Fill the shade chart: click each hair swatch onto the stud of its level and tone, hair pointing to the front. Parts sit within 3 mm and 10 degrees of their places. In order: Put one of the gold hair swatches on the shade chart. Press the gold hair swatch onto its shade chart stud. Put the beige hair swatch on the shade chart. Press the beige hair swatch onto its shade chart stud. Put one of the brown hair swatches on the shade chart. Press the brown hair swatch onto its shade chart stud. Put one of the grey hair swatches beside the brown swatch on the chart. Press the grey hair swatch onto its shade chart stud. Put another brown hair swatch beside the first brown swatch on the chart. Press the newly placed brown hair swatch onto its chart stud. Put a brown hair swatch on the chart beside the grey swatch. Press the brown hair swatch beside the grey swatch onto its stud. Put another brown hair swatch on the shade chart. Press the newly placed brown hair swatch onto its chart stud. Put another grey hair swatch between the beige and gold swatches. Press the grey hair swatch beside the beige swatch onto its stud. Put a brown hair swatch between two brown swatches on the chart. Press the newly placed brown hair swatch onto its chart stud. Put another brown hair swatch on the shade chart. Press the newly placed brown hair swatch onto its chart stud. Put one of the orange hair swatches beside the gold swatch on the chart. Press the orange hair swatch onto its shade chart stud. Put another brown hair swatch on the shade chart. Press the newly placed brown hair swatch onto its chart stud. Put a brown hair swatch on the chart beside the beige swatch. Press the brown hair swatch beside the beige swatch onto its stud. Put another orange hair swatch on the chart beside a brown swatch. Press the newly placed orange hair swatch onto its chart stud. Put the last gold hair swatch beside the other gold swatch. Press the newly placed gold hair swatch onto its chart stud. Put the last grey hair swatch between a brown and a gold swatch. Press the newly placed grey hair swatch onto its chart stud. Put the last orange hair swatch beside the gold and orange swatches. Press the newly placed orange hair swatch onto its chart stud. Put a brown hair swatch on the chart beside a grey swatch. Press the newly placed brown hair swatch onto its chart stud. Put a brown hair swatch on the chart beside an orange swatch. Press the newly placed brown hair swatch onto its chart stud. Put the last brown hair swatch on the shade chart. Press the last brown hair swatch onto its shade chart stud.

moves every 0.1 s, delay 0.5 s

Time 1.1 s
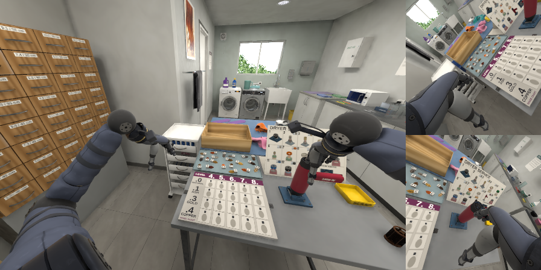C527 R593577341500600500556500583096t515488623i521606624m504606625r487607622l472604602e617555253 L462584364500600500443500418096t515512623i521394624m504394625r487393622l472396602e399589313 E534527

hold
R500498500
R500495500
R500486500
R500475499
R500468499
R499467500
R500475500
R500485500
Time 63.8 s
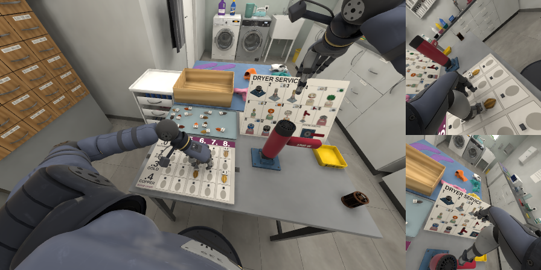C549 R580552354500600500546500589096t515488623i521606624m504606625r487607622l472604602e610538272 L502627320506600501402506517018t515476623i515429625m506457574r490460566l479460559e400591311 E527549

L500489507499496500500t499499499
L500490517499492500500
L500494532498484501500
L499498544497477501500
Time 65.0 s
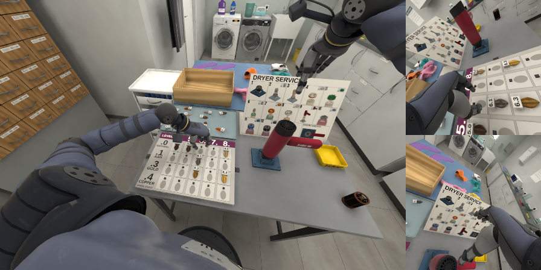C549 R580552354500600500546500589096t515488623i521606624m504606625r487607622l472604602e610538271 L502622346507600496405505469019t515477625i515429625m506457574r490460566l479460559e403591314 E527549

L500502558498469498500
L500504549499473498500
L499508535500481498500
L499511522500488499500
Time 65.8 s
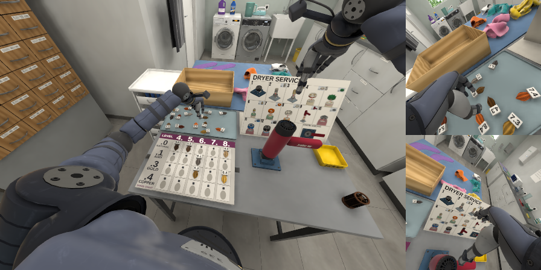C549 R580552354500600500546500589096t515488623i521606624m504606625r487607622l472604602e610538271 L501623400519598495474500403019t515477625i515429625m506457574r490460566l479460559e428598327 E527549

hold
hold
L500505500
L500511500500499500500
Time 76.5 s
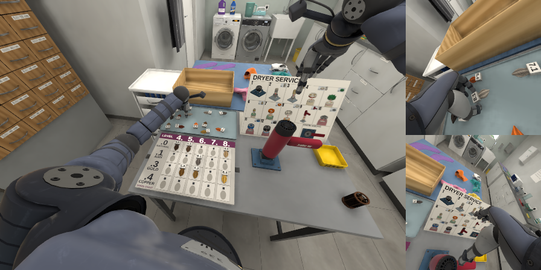C549 R580552354500600500546500589096t515488623i521606624m504606625r487607622l472604602e610538271 L478632412500600500520500402019t515477624i515429625m507457574r490460566l478461560e432601326 E527549

L501487498500501500500t500498499i500503499
L504482494500504500500t501494498i501507497m500500498r500500498l501500498
L508479487500509500500t501489497i502511496m500500497r500500497
L515483475500517500500l501499497
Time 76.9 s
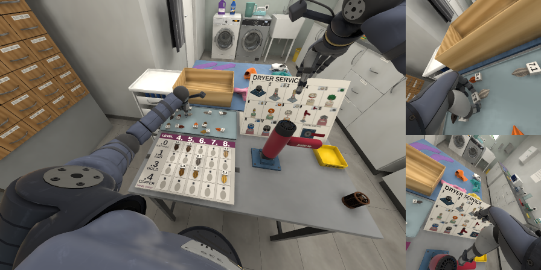C549 R580552354500600500546500589096t515488623i521606624m504606625r487607622l472604602e610538271 L478632412500600500519500402012t515473624i515434626m507457574r490460566l478461560e432600326 E527549

L522489464500524500500t501489497m500500497r500500497l501500497
L527494455500530500500m500500497r500500497
L532498450499534500500m500500497r500500497l500500498e479500489
L534500447499536500500m500500497r500500497l500500498
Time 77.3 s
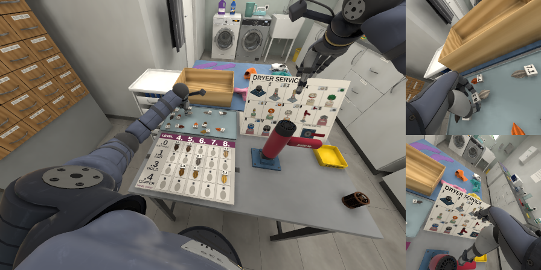C549 R580552354500600500546500589096t515488623i521606624m504606625r487607622l472604602e610538271 L478627411500600500516500401010t515472624i515436625m507457574r490460566l479461559e431599327 E527549

L533500446499536500500
L533501446499537499500m500500497r500499497l500499498
L534500447499537499500
L534500446499536499500m500500497l500499498
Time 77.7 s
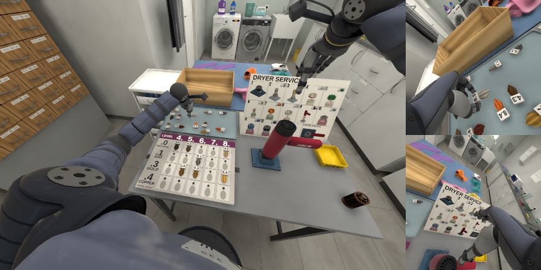C549 R580552354500600500546500589096t515488623i521606624m504606625r487607622l472604602e610538271 L487622396499600501483501402009t515471624i516437625m507457570r490460562l479461556e424600323 E527549

L535500446499536499500r499499498
L534500447499537500500
L533500448500536500500m500499499l500499499
L530501452500532499500
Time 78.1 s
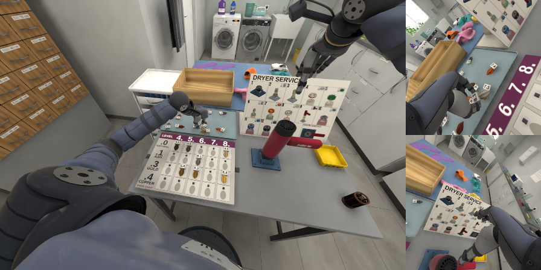C549 R580552354500600500546500589096t515488623i521606624m504606625r487607622l472604602e610538271 L502622373499600501434500425009t515471624i516437625m507457567r491460559l479461554e419600320 E527549

L526504459499528499500m500499499r500498499
L519508471499520500500
L511511483499512500500
L505511492499506500500
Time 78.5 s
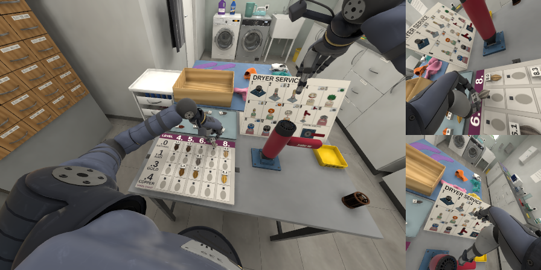C549 R580552354500600500546500589096t515488623i521606624m504606625r487607622l472604602e610538271 L516622350499600501404499470009t515471624i516437625m507457564r490459557l479460552e422601321 E527549

L502509497
L500505499
hold
hold
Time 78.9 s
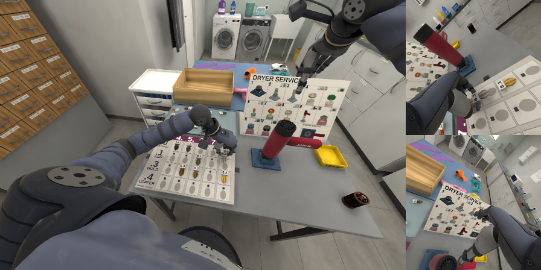C549 R580552354500600500546500589096t515488623i521606624m504606625r487607622l472604602e610538271 L527624332500600501401500511010t515471624i516437625m507455563r490457556l478459551e431604323 E527549

hold
L500503501
L501506501499500500500
L501507501
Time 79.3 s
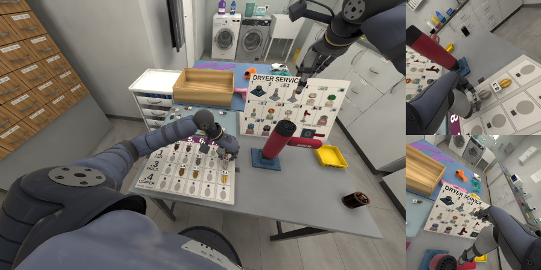C549 R580552354500600500546500589096t515488623i521606624m504606625r487607622l472604602e610538271 L529628330500600500401500517010t515471624i516437625m507455563r490457556l478459551e433605322 E527549

L500506500t501492498i501507498
L500504500t500497499i500502499
L500504500t500501500i500499500
Lt500502500i500498500
Lt500503500i500497500
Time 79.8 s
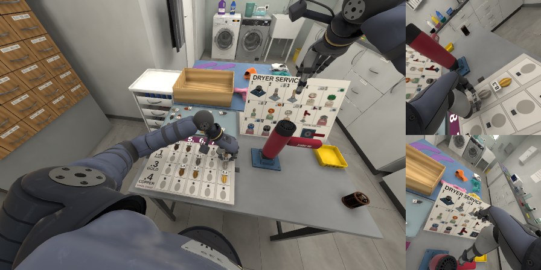C549 R580552354500600500546500589096t515488623i521606624m504606625r487607622l472604602e610538271 L529629330500600499401500517010t515471624i516437625m507455563r490457556l478459551e432606322 E527549

L500500500t500503500i500496500
L500498500
L500493500t500502500i500497500
L500488500i500498500m500501503r500502502l500501501
